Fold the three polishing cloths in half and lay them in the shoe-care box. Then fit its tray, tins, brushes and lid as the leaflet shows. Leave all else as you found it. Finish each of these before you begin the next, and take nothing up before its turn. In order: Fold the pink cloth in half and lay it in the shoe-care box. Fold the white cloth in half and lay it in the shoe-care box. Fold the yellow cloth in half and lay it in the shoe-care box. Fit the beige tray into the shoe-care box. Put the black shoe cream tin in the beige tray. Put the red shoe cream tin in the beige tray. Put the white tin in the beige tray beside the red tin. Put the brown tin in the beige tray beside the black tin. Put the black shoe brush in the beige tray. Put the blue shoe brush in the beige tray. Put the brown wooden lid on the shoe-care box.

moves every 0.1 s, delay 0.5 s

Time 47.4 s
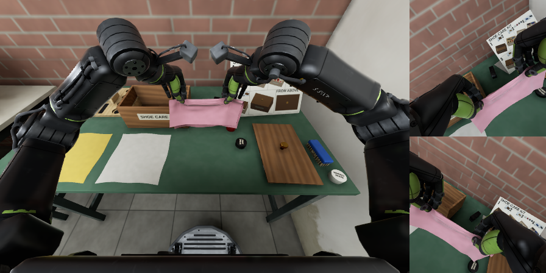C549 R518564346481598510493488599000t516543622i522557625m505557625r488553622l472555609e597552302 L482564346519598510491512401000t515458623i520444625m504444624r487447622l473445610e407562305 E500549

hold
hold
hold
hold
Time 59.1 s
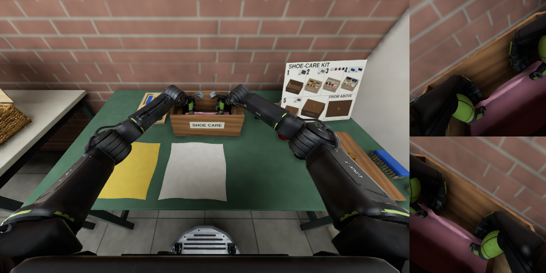C549 R520619403481598511492488599021t515528624i521565625m504564625r487566622l472567609e574574309 L485620402518598511492512401022t515472624i521434626m504435625r487434622l473432610e431580309 E500549

R500462489m500501500 L500460490m500497500e494481504
R500467487t500497500i500503500r500503500 L499465487t500503500i500497500m500501500l500497500e493485502
R500475486 L500474486m500503500r500499500
R500483487 L500484488m500503500
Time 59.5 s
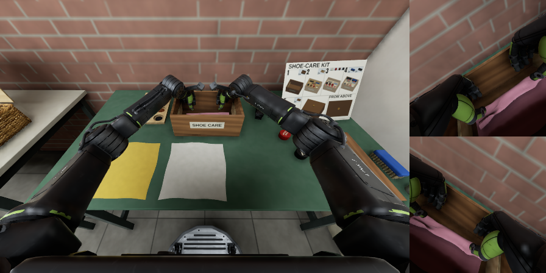C549 R520608402481598511492487599025t515527624i521566625m504568625r487567622l472569609e575570310 L485609402518598511492512401025t515473624i521434626m504432625r487433622l473431610e429576310 E500549

R500493492 L500492493
L500496497
hold
R500499499
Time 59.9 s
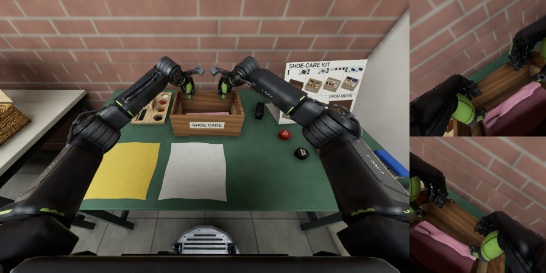C549 R520593398481598511492487599033t515523624i521570625m504572626r487571622l472573609e579563310 L485593398518598511492512401034t515477624i521430626m504426626r487429622l473427610e426569311 E500549

R501498498t500499500i500501500m500501500r500501500l501502500 L500499498t500499500i500502500m500501500r500502500l500503500
R506497497 L502503497499499501500t500494499i500504499m500502499
R513497495t500496500i500504500m500503500r500504500l500504500 L505507496498499502500t500495500i500506500m500505500r500505500
R522497492500499499500 L509512494497499503500t500496500m500505500r500505500l500505500
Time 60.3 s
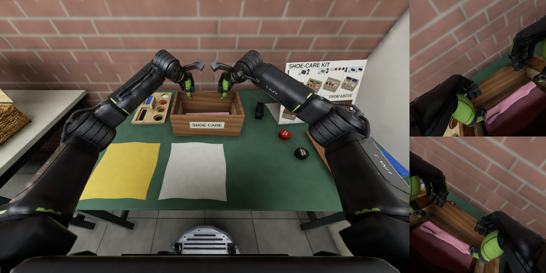C549 R520589395481598511492487599034t515522624i521571625m504572626r487572622l472573609e581562309 L485589395518598511492512401034t515478624i521429626m504428626r487428622l473426610e424567311 E500549

R527496491t500495500i500505500m500505500r500505500l500505500 L510515493497498503500t500497500i500504500m500505500r500505500
R529496490 L511516493497498504500t500497500i500506500m500505500r500505500l500505500
R528496490t501495500i500505500m500505500r500504500l500505500 L511516493497498504500t500491500i500506500m500505500r500505500l500506500
R525496490r500503500 L510519493497498504500t500497500i500505500m500505500r500505500l500506500
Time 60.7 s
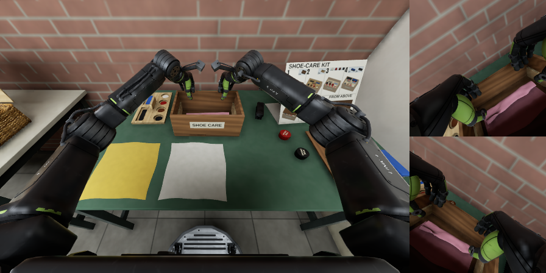C549 R521588395481598511492488599036t515522624i521572625m504573626r487573622l473575609e582561309 L485589395517598510492512401031t515476624i521431625m504429625r487430622l472428610e425568311 E500549

R521495491t500495500i500504500m500504499r500505500l500504500 L509521494497497505500t500497500i500504500m500505500r500505500l500506500
R517496492t500496500i500504500m500504499l500504500 L507524495497497506500i500502500m500501500
R513496493t500496500i500504500m500504500r500504500l500504500 L507526496497497506500t500495499i500503499m500501500
R509496495 L505528497498497504500t500497500i500501500m500502500
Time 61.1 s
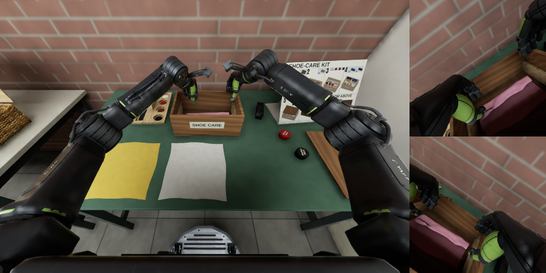C549 R532587391482598511491487599045t514517624i521577625m504577626r487578622l473580609e591561305 L489596392513599506494507400020t515471624i521437625m504436625r487436622l472433610e428569312 E500549

R505497496 L503528497499498503500t500496499i500503499m500502499
L500526498t500500501i500499500m500502500
L499523499t500496499i500502499m500502499
R499498499 L499518499t500502500i500499500m500499500e501506498
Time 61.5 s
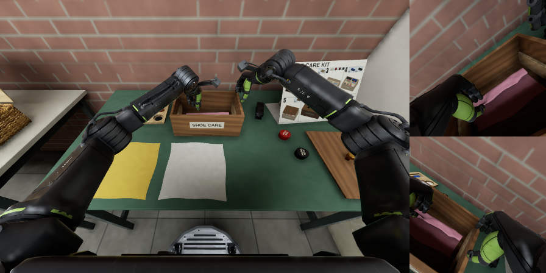C549 R541586388482598511491487599055t515512624i521582625m504582625r487583622l472585609e598561301 L493605390505600502498502400010t515467624i521443626m504441625r487442622l472440610e434572312 E500549

L499512498t500501500i500499500m500499500
L499504499i500498501m500499501
hold
hold
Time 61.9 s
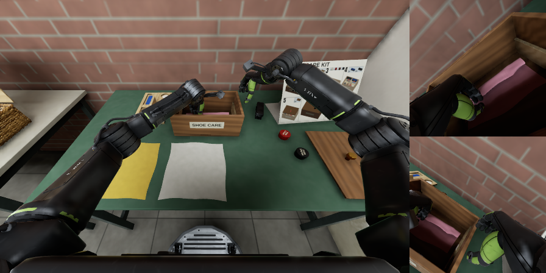C549 R544585386482598511491488599060t515509624i521584625m504584625r487585622l472587609e601561299 L494617389500600499501499400004t515463624i521445625m504443625r487442622l472441610e438576311 E500549

hold
L499499499
hold
R498499498
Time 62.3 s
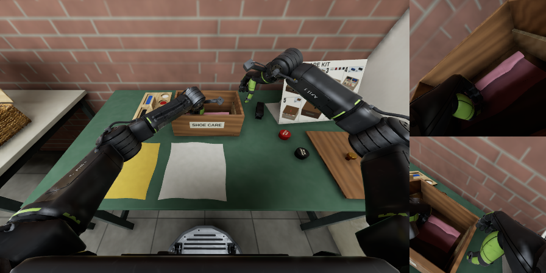C549 R544585386482598510491488599060t515509624i521584625m504584625r487585622l472587609e601561299 L494623389500600499500499400006t515464624i521444625m504442625r487442622l472441610e438578311 E500549

L498499498
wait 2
R499499499
hold
L499500500501500500500t500501501i500499500m500499500r500499500l500498500
L499501503502500500500
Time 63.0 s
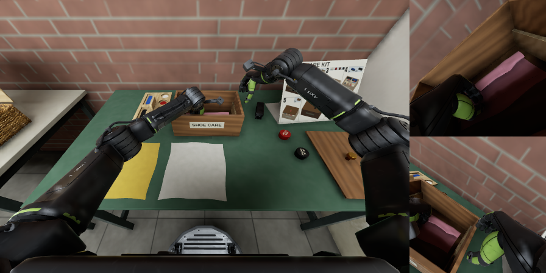C549 R544585386482598511491488599060t515509624i521584625m504584625r487585622l472587609e601561299 L494623389500600500500500400006t515464624i521443626m504443626r487442622l472441610e438578311 E500549

L499502505503500501500t500504500i500496500m500496500r500496500l500496500
L499501506
L499501507503500500500t500506500i500494500m500495500r500494500l500495500
L499500507504500499500t500504500m500496500
L499501505
